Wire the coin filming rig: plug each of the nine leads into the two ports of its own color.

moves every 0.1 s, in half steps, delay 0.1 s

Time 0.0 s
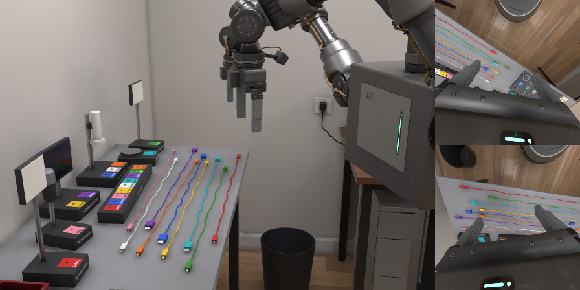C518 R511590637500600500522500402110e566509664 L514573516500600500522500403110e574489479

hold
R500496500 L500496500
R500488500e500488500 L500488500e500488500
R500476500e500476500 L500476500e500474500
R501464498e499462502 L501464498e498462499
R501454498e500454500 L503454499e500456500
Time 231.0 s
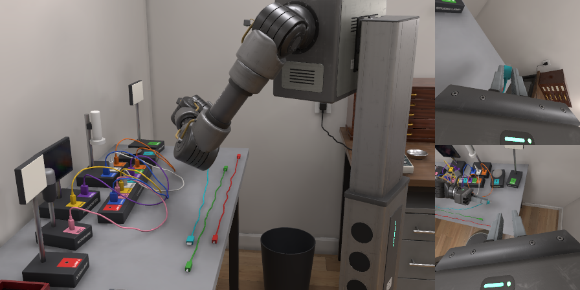C518 R516571722431571483476500597020e620542743 L482615684508545589564429529017e482601562

L438456499493460426500
L436460500491462427500
L434466499489462426500
L430472498484458426500
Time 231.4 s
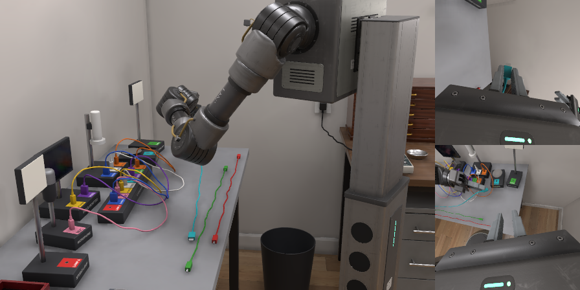C518 R516571722431571483476500597020e620542743 L470607684507545589512411544017e479598566

L428480497480456426500e478470542
L427490496478456430500
L426498498475454431500
R500500500 L422510496471452435500
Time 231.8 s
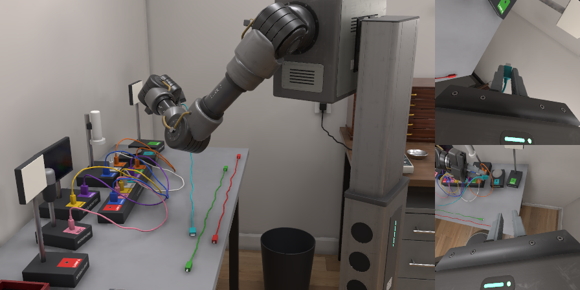C518 R516571722431571483476500597020e620542743 L457603684506552585461422550017e475593573

L423522494470450437500
L426540493468444441500
L433558492468442442500
L445580494466440446500
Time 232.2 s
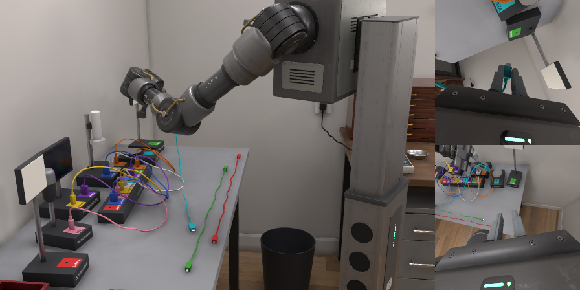C518 R516571722431571483476500597020e620542743 L442608683504566575418459540017e469583581

L457596493466440451500
L469602494473452465500
L476600495481466480500
L484580497491484491500
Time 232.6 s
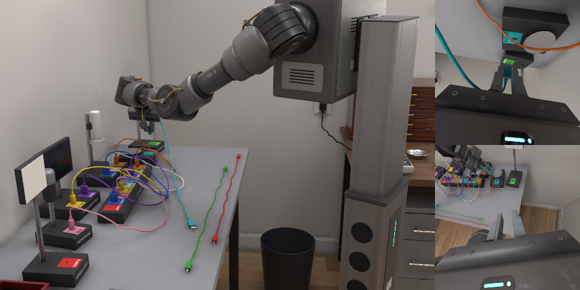C518 R516571722431571483476500597020e620542743 L433625682502580560401496509017e468576590

L490556498498494499500
L494526499
L498510499
hold
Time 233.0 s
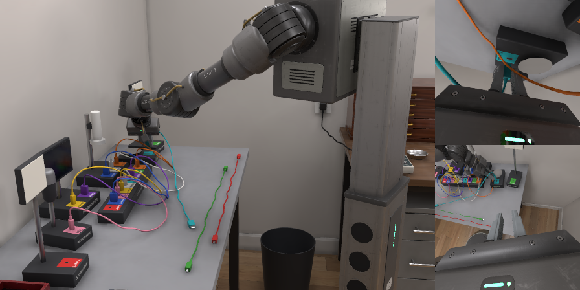C518 R516571722431571483476500597020e620542743 L430637682501582558400500502017e469575592

hold
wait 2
L501504498
L501510498498498499500
L502514496
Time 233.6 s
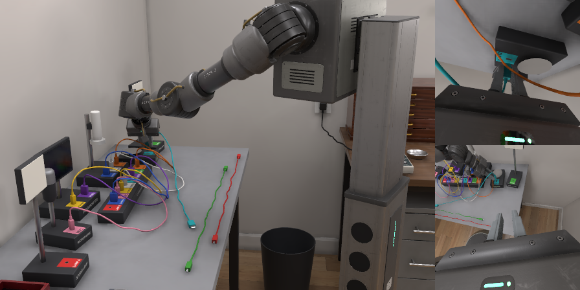C518 R516571722431571483476500597020e620542743 L430638681501582557400499502017e469575592

L501512498
L501512498
L500512500
L500512500
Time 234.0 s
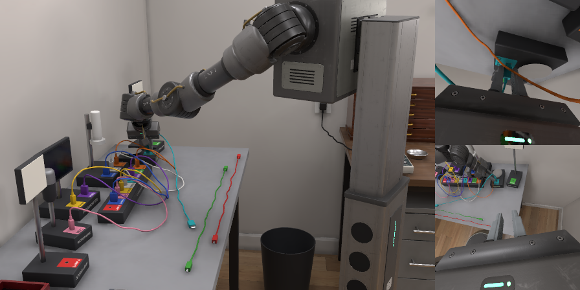C518 R516571722431571483476500597020e620542743 L431640681501582557400500501017e470575593

L500514500
L501516498
L501520498
L501524498
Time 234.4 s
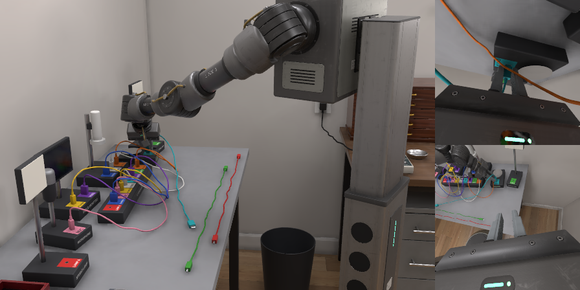C518 R517571721431571483476500597020e620542743 L431641681500582558400499501017e470575593

L501526498
L501526498
L501528498
L501534498
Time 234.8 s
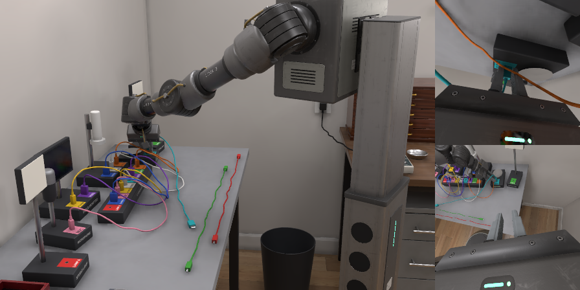C518 R517570721431571484476499597020e620542743 L430643681500581559400499501017e470574594

L501538498
L496506505498500499500
L496506505498500499500
hold
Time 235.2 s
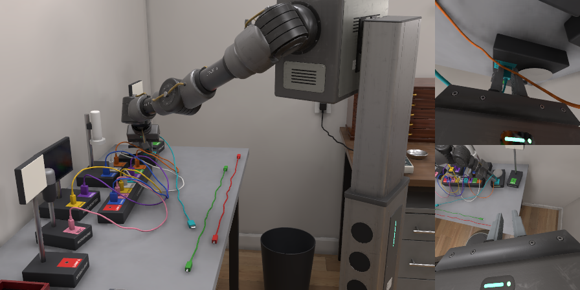C518 R517571722431571483476500597020e620542743 L430643681501581558400500502017e469574594

hold
hold
hold
L496504503500500500500
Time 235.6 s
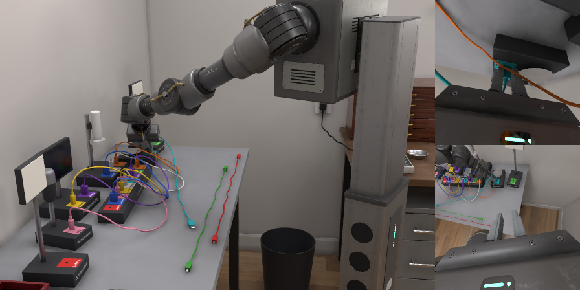C518 R517570721431571483476500597020e620542743 L430643681501581558400500502017e469573594

hold
hold
hold
L496504503500500500510
hold
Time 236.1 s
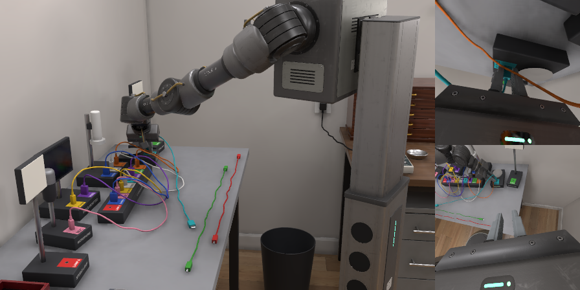C518 R517571721431571483476500597020e620542743 L430643681502581558400500502017e469573595

hold
hold
L497502501
L496492494502498501500
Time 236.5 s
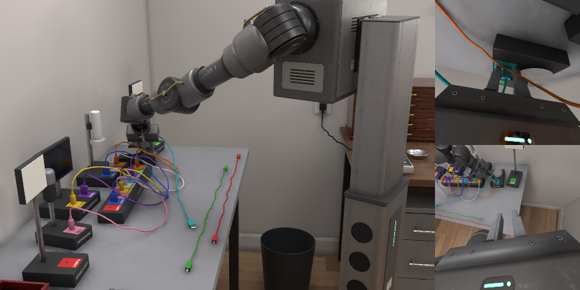C518 R516571722431571483476500597020e620542743 L430643682502582558400500503026e469572595

L496480485
L496454467502498501500
L500428449
L500412440508500502500
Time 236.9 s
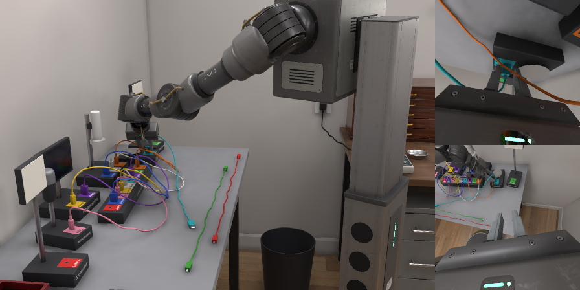C518 R516571722431571483476500597020e620542743 L430639679501581558400500502027e469577589

L500404440515500501500
L498402448522500500500
L498402457525500499500e486512447
L499412469523502498500e478498449
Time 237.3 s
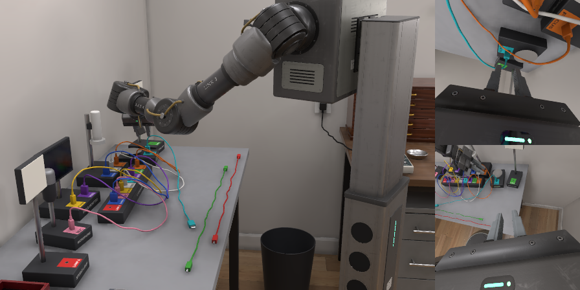C518 R516571722431571483476500597020e620542743 L430618666500574567400499501027e467585574

L500428478516502499500e473488458
L502454487510502498500e481488475
hold
L500496500
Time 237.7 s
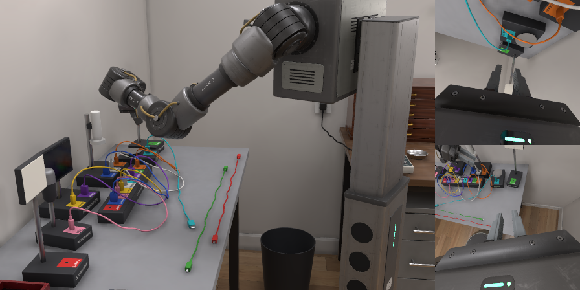C518 R516571722431571483476500597020e620542743 L430606662501567574400500501027e464583568

hold
hold
B500500501
B500500507
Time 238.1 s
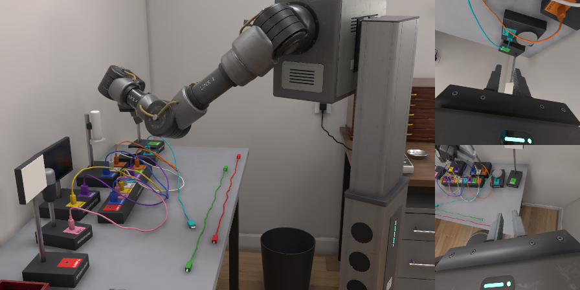C518 R516571722431571483476500597020e620542743 L430606663501567574400500502027e464583568

B500500518
B500500530
R495500496 L497500496 B500500540
R495500496 L496500494 B500500549
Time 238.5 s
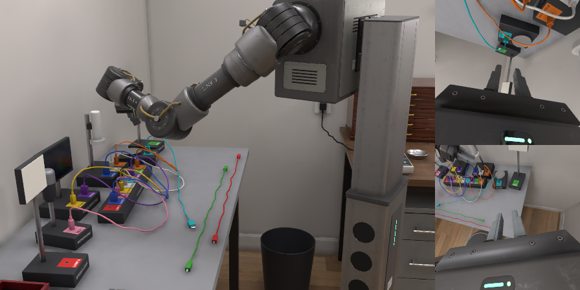C518 R508571717432571479470500595020e607542745 L426606653496567574400500495027e465583559

R497500496 L498500495 B500500559
B500500566
L501500498 B500500572
R499498497 B500500576
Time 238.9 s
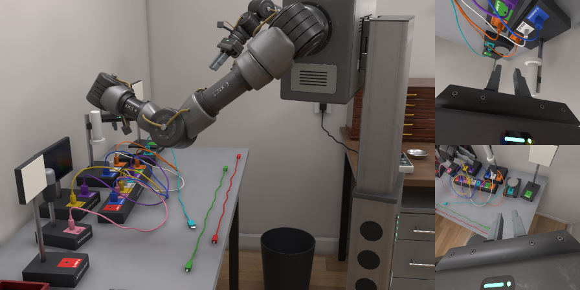C518 R489571704436571469456500590020e586542747 L417606627485567573402500480027e470583542

L499500497500498500500 B500500579
B500500580
B500500582
L503498499 B500500579
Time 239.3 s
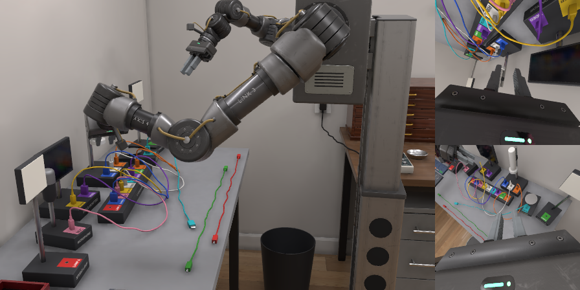C518 R462571674447571454434500575020e539542739 L413606581466567566411500455027e489583510

B500500575
B500500569
B500500563
R501500503 L501500503 B500500556
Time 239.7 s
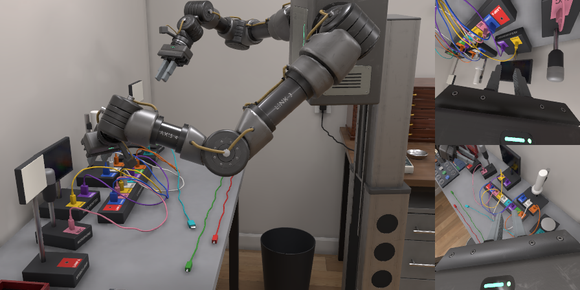C518 R447571645458571443420500559020e509542726 L418606544453567557423500437027e507583492

B500500547
R501500503 L499500502 B500500535
L498498504 B500500525
B500500514
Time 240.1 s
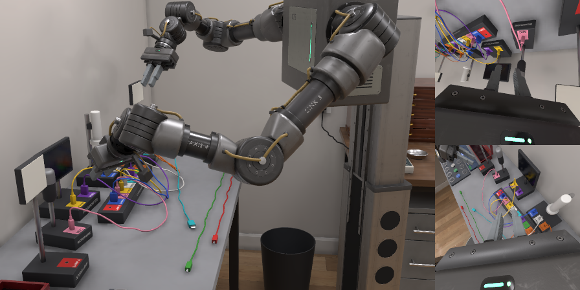C518 R440571626466571438413500549020e494542717 L425606522446567551432500427027e518583483

R502500505 L499498506500502500500
L500500504
hold
hold
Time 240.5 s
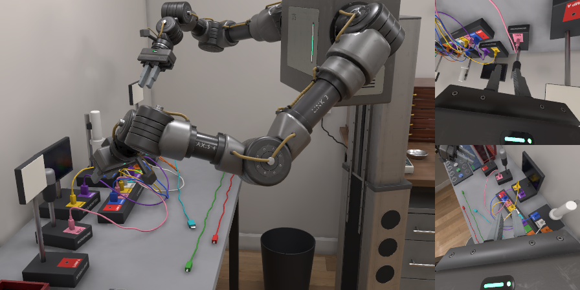C518 R440571625467571438412500547020e493542716 L426605521445567550432500427027e519583483

hold
L507492495496510513500e517502477
L516482490490522531500e537504451
L525472485480534550500e561514438
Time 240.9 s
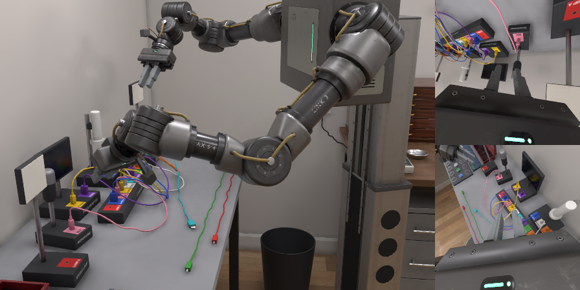C518 R440571625467571438412500547020e493542716 L427605520444565551429494430027e522583479

R504500495500500500517 L530468483474544568500
R510510483500496500500 L533464482467548578500
R520524463500492500500 L531466482461544581500
R531544435498484499500 L528466482455540580500
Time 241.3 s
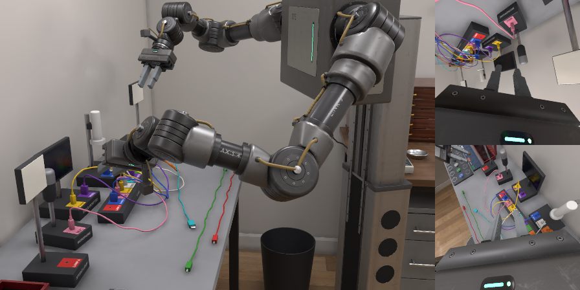C518 R441572623468571437411500546037e492544715 L433598517434547559425449457027e536588469

R541556413498478499500 L526470482450536578500
R549562402498472499500 L526472482445534573500
R554564397496470498500 L526474482440532571500
R554564400496466498500 L528474482433532566500
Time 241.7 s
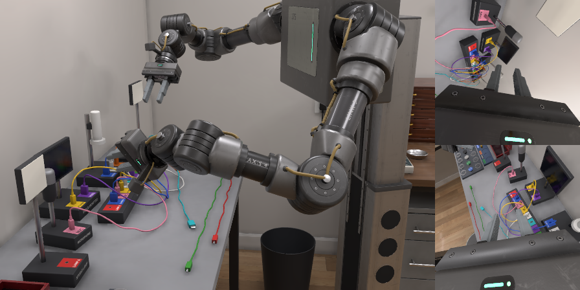C518 R450583606478570432405501531037e486554704 L438592514428533562458409499027e547589462

R554564400494466499500 L530478483427530560500
R554562401494464499500 L528478482421532553500
R553562403491464500500 L529480481419534548500e505456456
R550568404491464500500 L530480479417538540500
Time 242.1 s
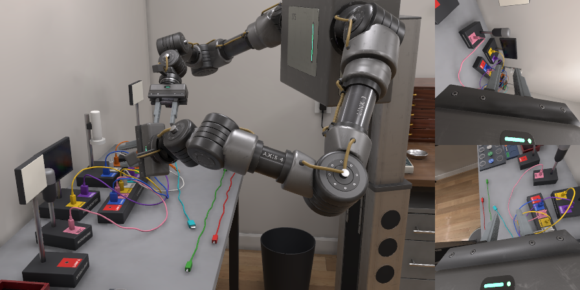C518 R459594588494568427401502511037e483563694 L443588511428534561496411545027e550584455

R548576410491466500500 L532484480416540533500
R541586422489470499500 L534482479416542528500
R536596433488472501500 L537480478416546522500
R529604448488474501500 L541476475417552516500
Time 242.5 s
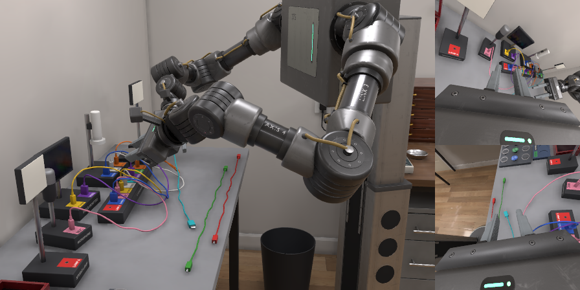C518 R469612568514562423401502484037e484577676 L451584506435553554536459584027e547568445

R524610454490476502500 L545470471423552512500e468396465
R516606466493484501500 L555458464450536507500e506394454
R513592473 L564448459e540414453
R509568482499498502500 L557452465496502498500
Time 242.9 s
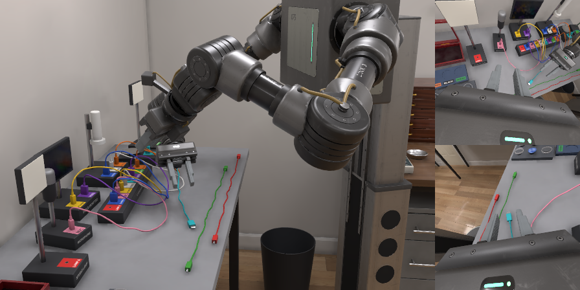C518 R473633560525557422405501470037e487585666 L460577500444570544562500579027e547548436

R506546487 L542466478
R503524495 L518482491
hold
hold
